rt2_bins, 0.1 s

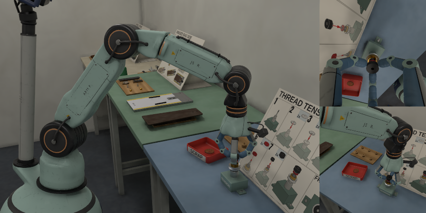R 327 -412 94, -1 0 -100, -92 38 1, 28, tips 0 -23 132, 19 11 133, -19 11 133. Base. Camera -444 -1064 661, 56 74 -36, 79 -62 -5

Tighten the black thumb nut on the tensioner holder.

0 127 127 128 127 127 169 197 128 129 128 128 128 128 128 128 128 128 128 128
